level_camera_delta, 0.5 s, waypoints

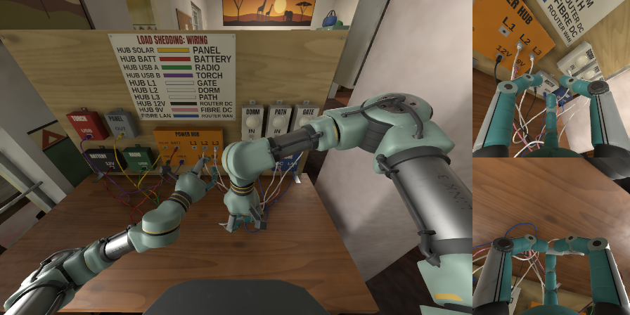R 15 443 274, 0 100 0, -100 0 5, 11, tips 0 -14 131, 12 6 131, -13 6 131. L -100 348 428, 31 0 95, 16 -98 -6, 33, tips 0 25 146, 21 -12 147, -21 -12 147. Base. Head 0 36. Camera 608, 0 59 81, 100 0 0

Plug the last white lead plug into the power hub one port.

R569449585499448501489t500504498i495499497m509495494 L592496472500507500501t500500500i501500500m499500500 B500500500
